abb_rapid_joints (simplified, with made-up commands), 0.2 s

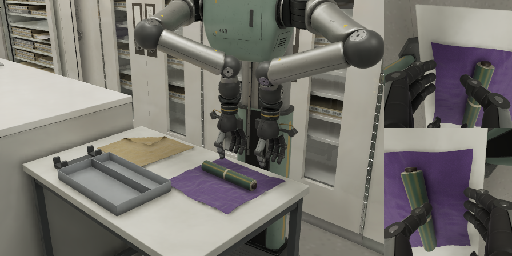R joints 82 -7 -116 112 -69 -17 37, 270 60 71, 0 1 -100, -98 18 0, 53, tips 0 -36 145, 23 35 147, 0 35 147, -23 34 146. L joints 76 50 -114 137 -72 -32 -16, 277 216 80, 0 0 -100, 99 -17 0, 40, tips 0 30 145, 23 -28 147, 0 -28 147, -23 -28 147. Torso joints 832. Base. Camera 1450 782 662, -75 -56 -34, -59 80 -2
T_ROB_R: MoveAbsJ [81.6,-6.8,-116.1,111.6,-69.0,-17.2,37.3], v10, fine, tool0;
T_ROB_R: g_MoveTo 53.2;
T_ROB_R: Set_thumb [0.0,-36.3,144.8];
T_ROB_R: Set_index [23.0,34.5,146.7];
T_ROB_R: Set_middle [0.0,34.6,146.8];
T_ROB_R: Set_ring [-23.0,34.4,146.5];
T_ROB_L: MoveAbsJ [75.5,50.3,-114.0,136.9,-71.5,-32.1,-16.4], v10, fine, tool0;
T_ROB_L: g_MoveTo 39.9;
T_ROB_L: Set_thumb [0.0,29.6,144.8];
T_ROB_L: Set_index [23.0,-28.0,146.6];
T_ROB_L: Set_middle [0.0,-28.0,146.6];
T_ROB_L: Set_ring [-23.0,-28.0,146.6];
Set_torso [831.8];
Set_base [0.0,0.0,0.0];

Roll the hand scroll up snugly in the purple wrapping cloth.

T_ROB_R: MoveAbsJ [80.1,-6.8,-117.4,116.0,-70.0,-20.3,41.8], v200, fine, tool0;
T_ROB_R: g_MoveTo 54.3;
T_ROB_R: Set_thumb [0.0,-37.4,144.8];
T_ROB_R: Set_index [23.0,34.9,146.7];
T_ROB_R: Set_middle [0.0,35.0,146.9];
T_ROB_R: Set_ring [-23.0,34.8,146.5];
T_ROB_L: MoveAbsJ [73.0,47.1,-114.6,136.2,-71.2,-34.9,-13.9], v150, fine, tool0;
T_ROB_L: g_MoveTo 40.1;
T_ROB_L: Set_thumb [0.0,29.8,144.6];
T_ROB_L: Set_index [23.0,-28.3,146.8];
T_ROB_L: Set_middle [0.0,-28.3,146.8];
T_ROB_L: Set_ring [-23.0,-28.3,146.8];
